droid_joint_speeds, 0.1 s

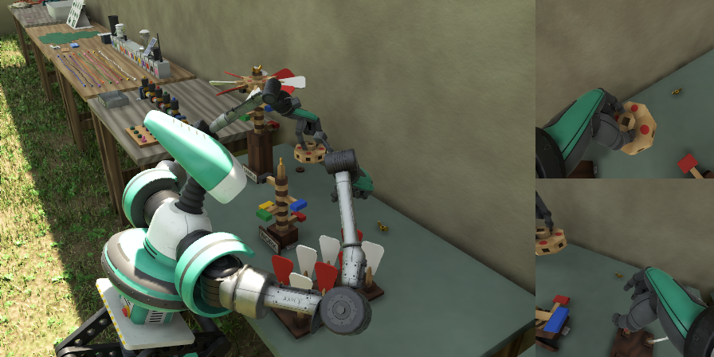R joints 114 61 -44 115 -90 91 -118, 541 -172 983, 0 42 -91, 100 -1 0, 32, tips 15 14 124, 14 79 125, 7 43 75, -10 40 66, -21 39 60. L joints 133 37 -65 91 77 -94 53, 630 101 1008, 4 -16 -99, -100 4 -5, 19, tips 15 -24 124, 15 -71 125, 7 -45 63, -11 -43 56, -22 -42 51. Torso joints 41. Base. Camera -198 -976 1629, 46 75 -48, 84 -54 -3

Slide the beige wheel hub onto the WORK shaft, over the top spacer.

[0.05, -0.02, 0.01, -0.02, 0.01, 0.04, 0.00, 0.67, 0.000, 0.000, 0.000, 0.000, 0.000, 0.000, 0.000, 0.000, 0.000, 0.000, 0.000, 0.000, 0.000, 0.000, 0.000, 0.43, -0.16, 0.27, -0.43, 0.49, -0.32, -0.61, 0.96, 0.000, 0.000, 0.000, 0.000, 0.000, 0.000, 0.000, 0.000, 0.000, 0.000, 0.000, 0.000, 0.000, 0.000, 0.000, -0.010, 0.000, 0.000, 0.00]
